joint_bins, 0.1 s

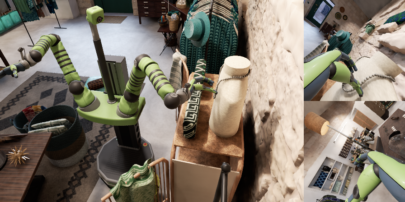R joints -22 -29 2 123 89 -37 -8, 506 -283 762, 91 42 -1, 41 -90 -17, 118, tips 15 -28 141, 23 110 144, 6 110 144. L joints 2 11 -37 76 92 -108 -2, 281 800 691, -33 91 -25, 94 32 -8, 54, tips 15 -6 146, 23 -75 144, 6 -76 144. Torso joints 586. Camera 1180 779 1375, -71 -25 -66, -27 96 -7

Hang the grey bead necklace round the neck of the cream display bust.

128 128 128 128 128 128 128 255 128 128 128 128 128 128 128 128 128 128 127 128 129 128 128 128 117 128 128 128 128 128 128 128 128 128 128
